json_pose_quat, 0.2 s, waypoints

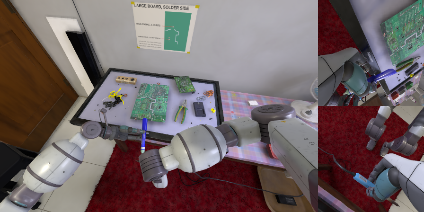R 391 -22 619, 64 -12 -76, -76 3 -65, 13, tips 20 42 152, 28 75 154, 6 76 155. L 542 92 690, -1 -100 -1, -17 -1 98, 23, tips 21 -37 153, 30 -82 155, 6 -79 154. Base. Head 0 52. Camera 229 0 1324, 62 0 -78, 0 -100 0
{"right": {"position": [0.391, -0.022, 0.619], "rotation": [0.206, -0.639, 0.686, -0.281], "gripper": 0.013, "thumb": [0.020, 0.042, 0.152], "index": [0.028, 0.075, 0.154], "middle": [0.006, 0.076, 0.155]}, "left": {"position": [0.542, 0.092, 0.690], "rotation": [0.701, 0.708, -0.065, 0.059], "gripper": 0.023, "thumb": [0.021, -0.037, 0.153], "index": [0.030, -0.082, 0.155], "middle": [0.006, -0.079, 0.154]}, "base": [0.000, 0.000, 0.000], "head": [-0.001, 0.902]}

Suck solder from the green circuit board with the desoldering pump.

{"right": {"position": [0.405, -0.053, 0.667], "rotation": [0.190, -0.653, 0.669, -0.300], "gripper": 0.000, "thumb": [0.024, 0.071, 0.141], "index": [0.029, 0.056, 0.147], "middle": [0.007, 0.064, 0.150]}, "left": {"position": [0.562, 0.103, 0.715], "rotation": [0.692, 0.699, -0.126, 0.127], "gripper": 0.019, "thumb": [0.021, -0.039, 0.153], "index": [0.030, -0.080, 0.154], "middle": [0.006, -0.078, 0.154]}}
